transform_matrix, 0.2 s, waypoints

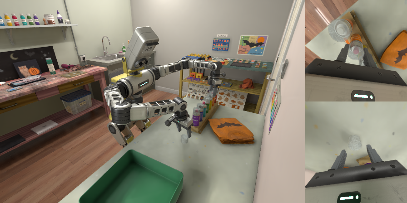R 453 -96 66, 8 25 -96, -96 30 0, 62. L 478 364 138, 0 0 -100, 68 -73 0, 42. Base. Camera 718 -777 632, -51 73 -45, 83 56 -4
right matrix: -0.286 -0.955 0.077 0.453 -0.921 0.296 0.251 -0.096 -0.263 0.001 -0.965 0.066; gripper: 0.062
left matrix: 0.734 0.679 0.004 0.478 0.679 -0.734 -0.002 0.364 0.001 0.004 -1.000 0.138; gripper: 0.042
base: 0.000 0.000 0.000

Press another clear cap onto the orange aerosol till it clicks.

right matrix: -0.282 -0.956 0.076 0.456 -0.924 0.292 0.247 -0.096 -0.259 -0.001 -0.966 0.046
left matrix: 0.735 0.678 -0.004 0.479 0.678 -0.735 -0.003 0.365 -0.005 -0.001 -1.000 0.115; gripper: 0.036
